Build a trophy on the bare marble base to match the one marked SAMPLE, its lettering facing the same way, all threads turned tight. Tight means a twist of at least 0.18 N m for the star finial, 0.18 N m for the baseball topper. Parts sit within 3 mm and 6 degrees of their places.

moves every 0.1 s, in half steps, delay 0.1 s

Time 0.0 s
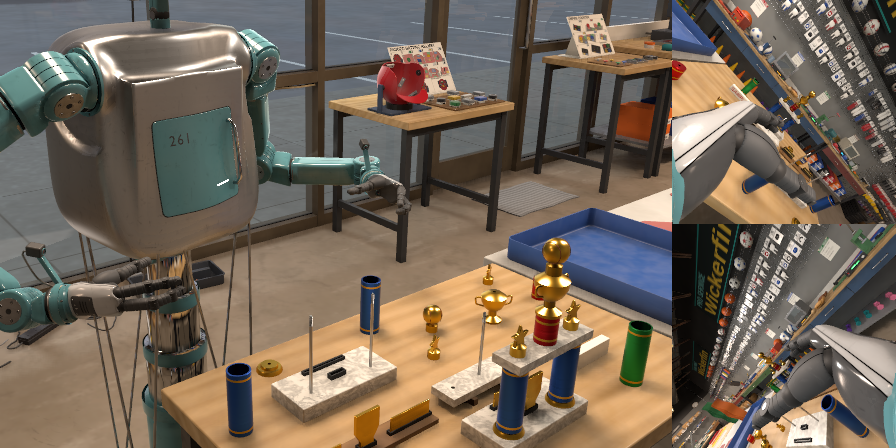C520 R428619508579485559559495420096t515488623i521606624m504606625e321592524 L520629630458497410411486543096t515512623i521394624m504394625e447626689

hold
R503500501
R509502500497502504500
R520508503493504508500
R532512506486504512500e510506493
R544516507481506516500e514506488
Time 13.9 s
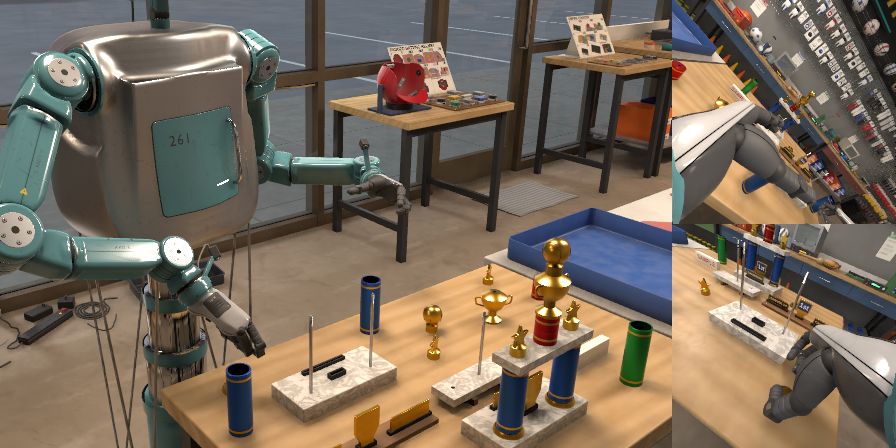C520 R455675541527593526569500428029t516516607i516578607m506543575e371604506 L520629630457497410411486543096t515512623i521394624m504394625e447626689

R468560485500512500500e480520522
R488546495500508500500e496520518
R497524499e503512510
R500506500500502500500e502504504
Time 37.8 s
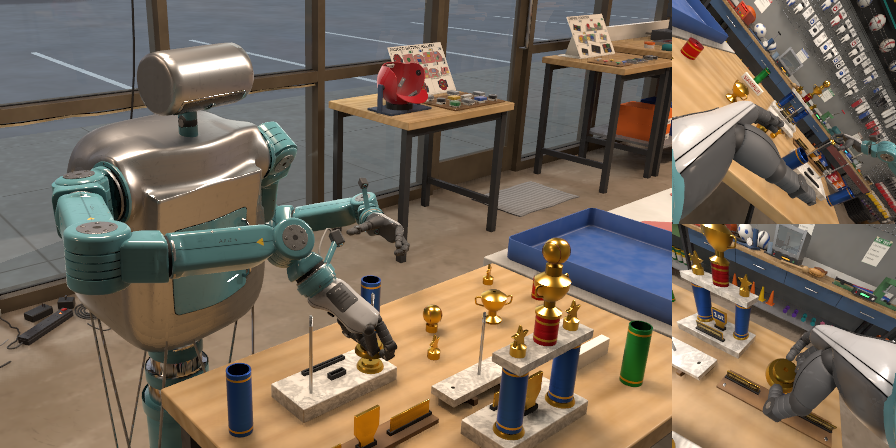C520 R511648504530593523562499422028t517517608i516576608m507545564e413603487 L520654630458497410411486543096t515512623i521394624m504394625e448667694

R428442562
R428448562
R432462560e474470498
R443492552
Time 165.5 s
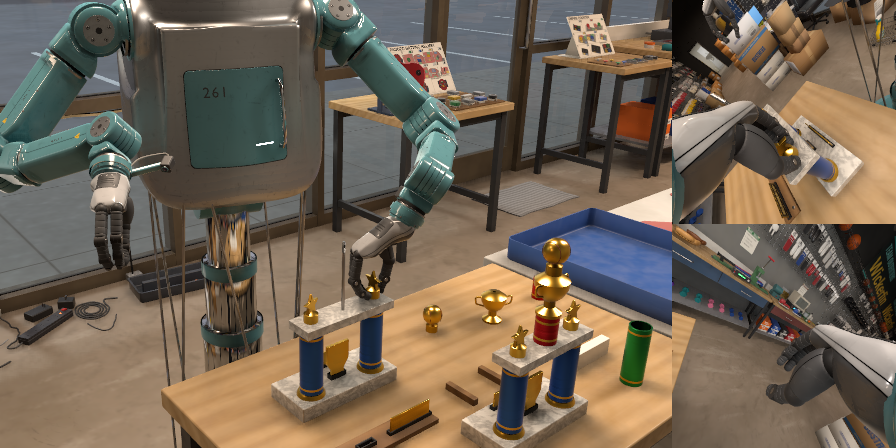C520 R415610503511594468504467406034t515522624i521571625m504572625e343593570 L514643545501600501593499538017t517472624i521440625m504439625e546586620

L502500499501606502500
L501500497501598502500
L501498497500562500500t497488497
L499498498500524500500
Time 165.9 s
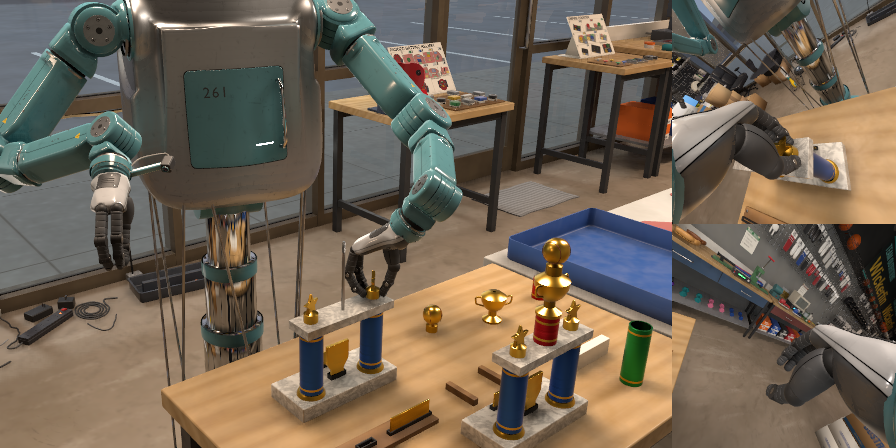C520 R415611503511594468504467406034t515522624i521571625m504572625e343593570 L514643546499600501593501464017t517472624i521440625m504439625e538579601

hold
hold
Lt498491497i499506498m501504498
Lt499497499i500502499m500501499
Lt500501500i500499500m500499500
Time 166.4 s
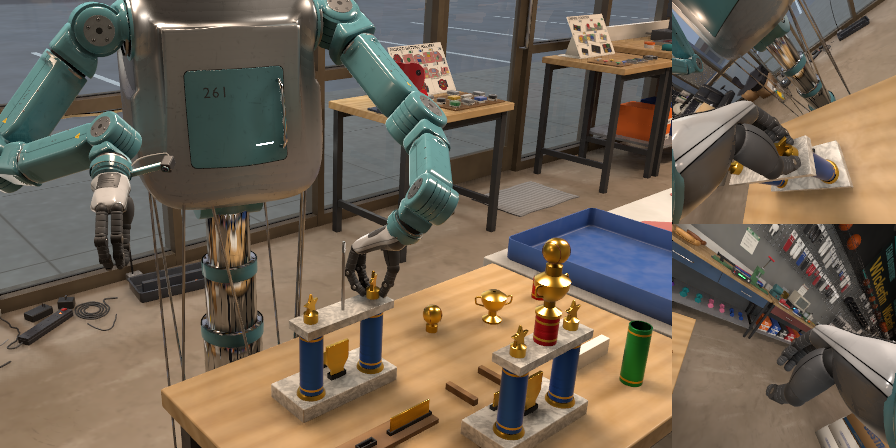C520 R415610503511594468504467406034t515522624i521571625m504572625e343593570 L515643546499600501589501454018t516472624i521440625m504438625e536578598

Lt500501500i500499500m500499500
Lt500502500i500498500m500498500
Lt499502500i500498500m500497500
Lt499505500i500492500m500493500
Lt499511500i500485500m500488500
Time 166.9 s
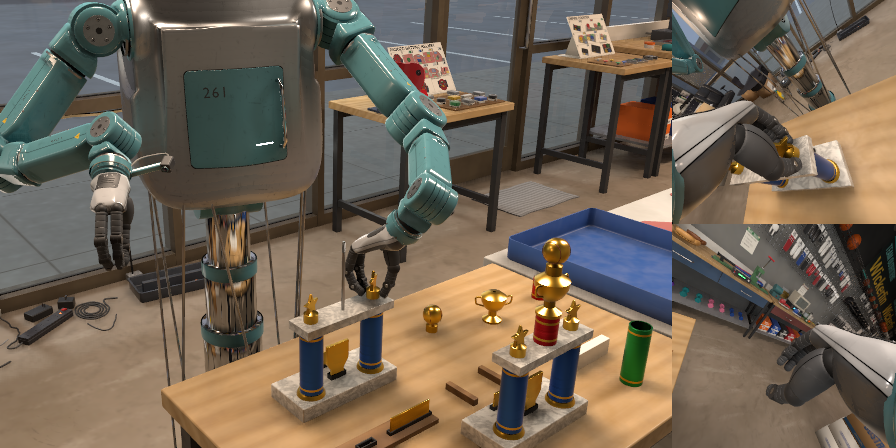C520 R415611503511594468504467406034t515522624i521571625m504572625e343593570 L514643545499600501589501454024t516475624i522436625m504435625e536578598

Lt499512500i500485500m500486500
Lt499508500
hold
hold
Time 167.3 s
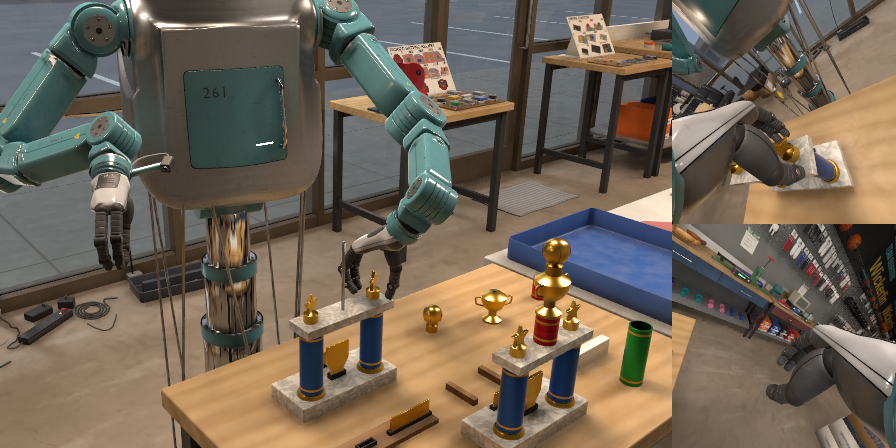C520 R415611503511594468504467406034t515522624i521571625m504572625e343593570 L514643545499600501589501454050t515486624i522421625m504421625e536578598

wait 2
L500498500
Lt500499500
L499496498
L499492498
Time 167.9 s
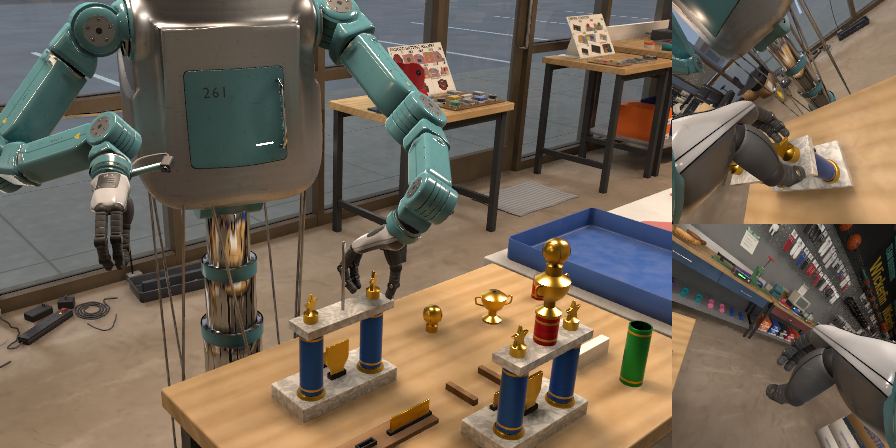C520 R415611503511594468504467406034t515522624i521571625m504572625e343593570 L514642545499600501589501454051t515486624i522420625m504420625e536578598

L499486498
L502482499
L499480498
L499480498
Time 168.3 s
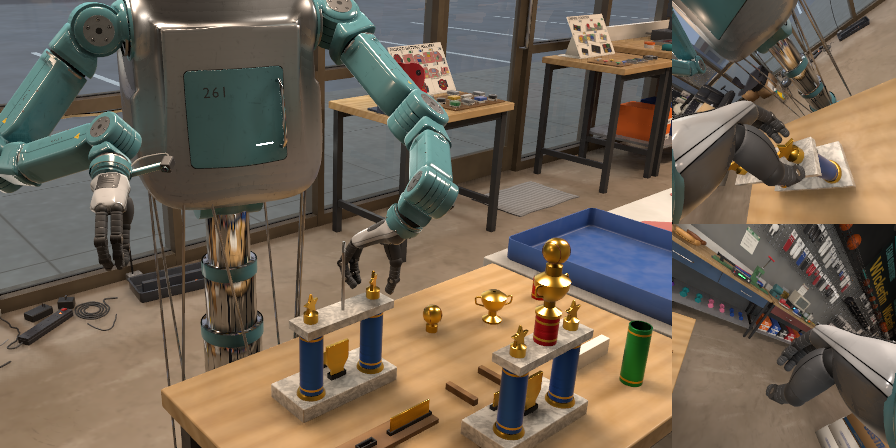C520 R415611503511594468504467406034t515522624i521571625m504572625e343593570 L514639545499600501589501454051t515486624i522420625m504420625e537578598

L497482499
L487490500
L473496500
L466500495
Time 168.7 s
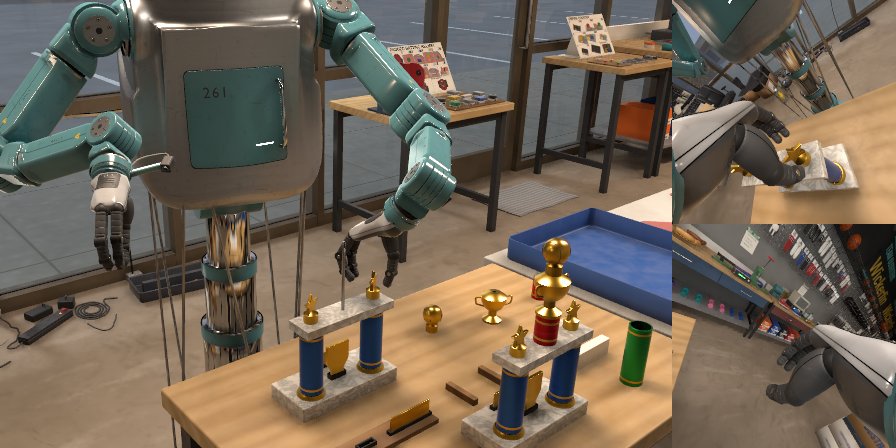C520 R415611503511594468504467406034t515522624i521571625m504572625e343593570 L512636545499600501589501454051t515486624i522420625m504420625e538577598

L465500489
L466500495
L465500507
L471500522
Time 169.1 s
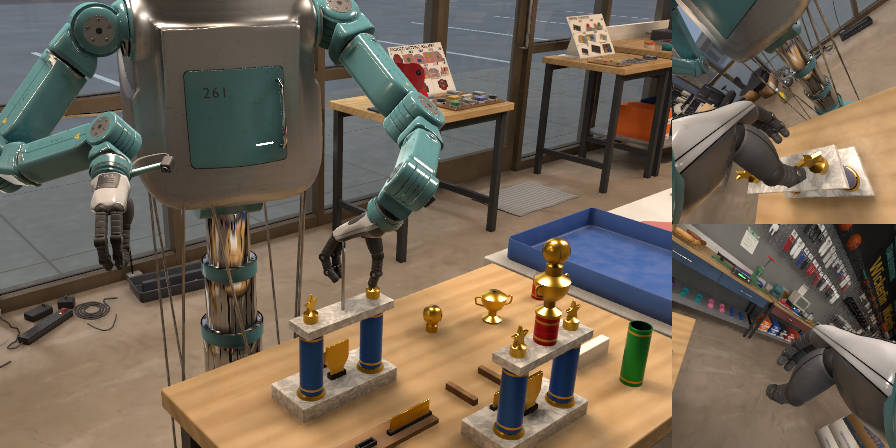C520 R415611503511594468504467406034t515522624i521571625m504572625e343593570 L505636544500600501589501454053t515488624i522420625m504420625e535578597

L480500531
L493500535500500500500t500497500
L508502537
L522502529t502497500
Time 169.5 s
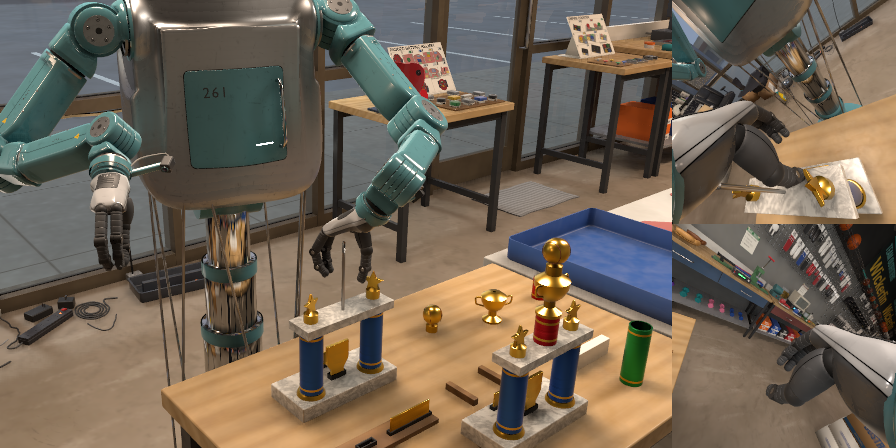C520 R415611503511594468504467406034t515522624i521571625m504572625e343593570 L502636550500600500589500454052t513487624i522420625m504420625e537581602

L531502520
L535500507t503499501
L537500494t503501501
L530500480t503503501
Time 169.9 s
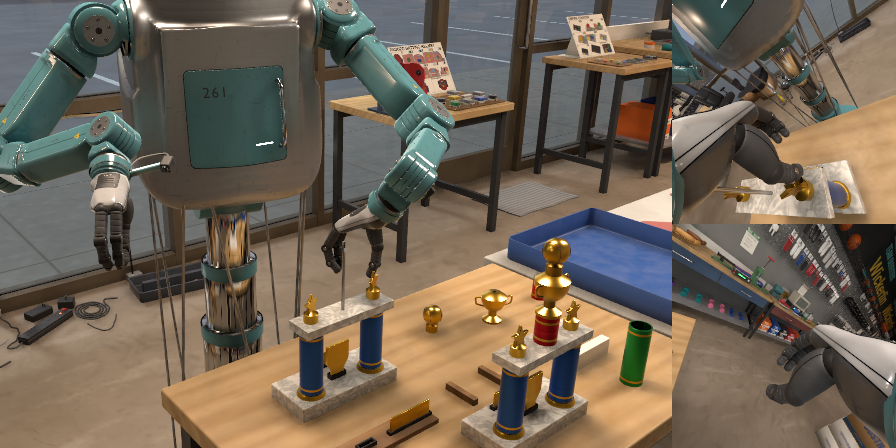C520 R415610503511594468504467406034t515522624i521571625m504572625e343593570 L508636554500600500589500454047t515482624i522420625m504420625e541581607

L521502471t502505500
L507502465
L494500463t499505500
L482500469t497505500
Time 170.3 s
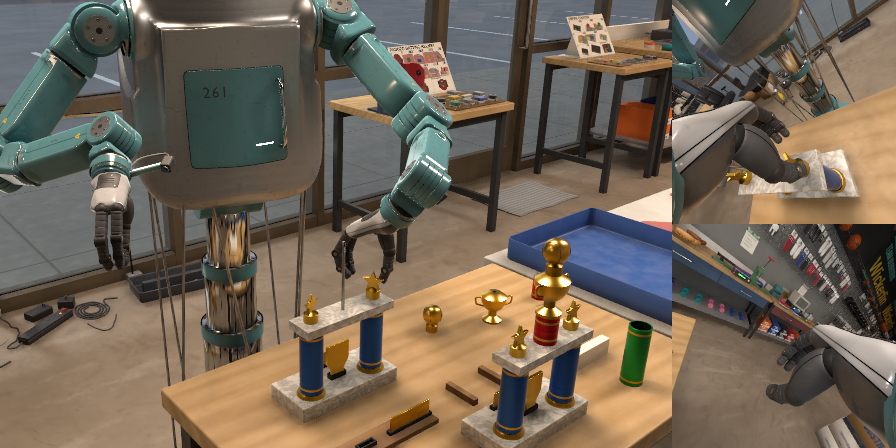C520 R415611503511594468504467406034t515522624i521571625m504572625e343593570 L511637548500600501589501455049t519484625i522420625m504420625e539579602

L470500477t496504500
L464500492t495502500
L463500503t495499500
L469500518
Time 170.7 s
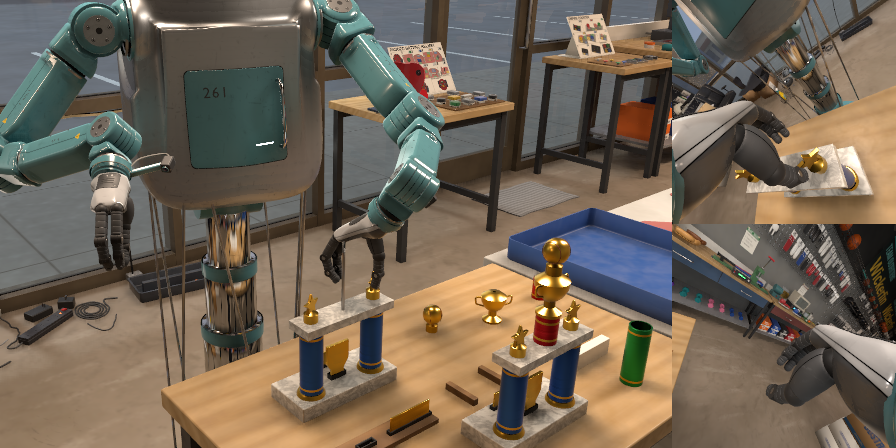C520 R415611503511594468504467406034t515522624i521571625m504572625e343593570 L505636544500600501589500455056t516491625i522420625m504420625e535578597

L477500530t497496499
L491500534t499495499
L505502536t501494499
L518500531t502495500
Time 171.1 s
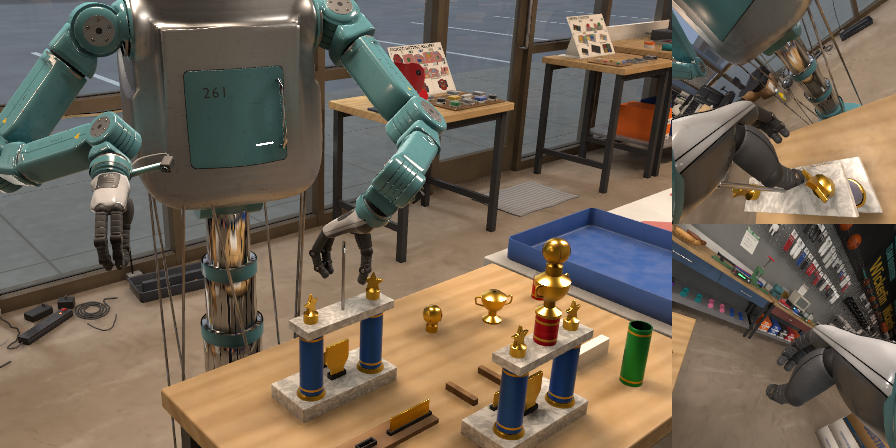C520 R415611503511594468504467406034t515522624i521571625m504572625e343593570 L502636550500600500589500454053t511489624i522420625m504420625e537582602

L528500524t503496500
L535500511t504498501
L538502499t505500501
L534502483t504502501
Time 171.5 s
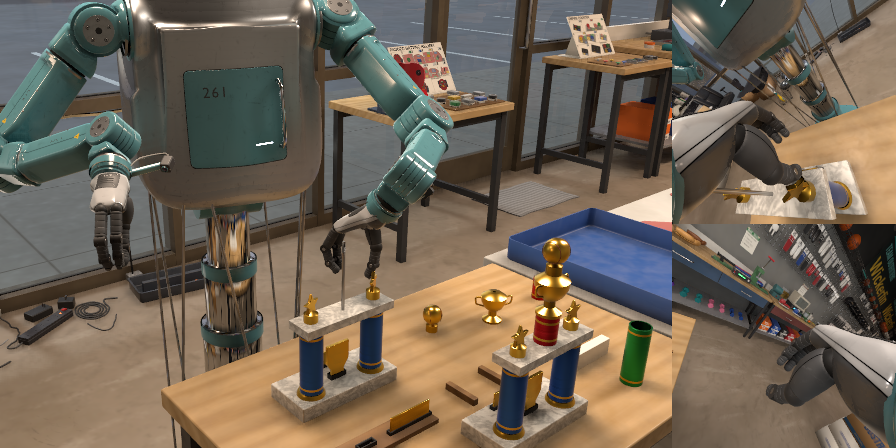C520 R415610503511594468504467406034t515522624i521571625m504572625e343593570 L507636554500600500589500454046t513481624i522420625m504420625e541582607

L524500472t503504500
L509500466t501506500
L500500464t499506500
L497500477t498506500
